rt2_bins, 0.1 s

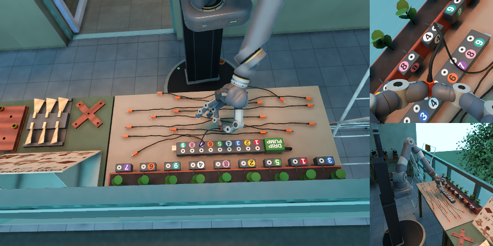R 612 -41 163, 58 -41 -71, -79 -49 -36, 4, tips 0 -17 159, 30 106 171, 0 11 160, -30 105 171. Base. Camera 961 -172 1009, -42 0 -91, 13 99 -7

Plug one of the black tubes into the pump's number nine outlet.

0 126 111 131 114 125 129 255 128 128 128 128 128 128 128 128 128 128 128 128 128 128 128
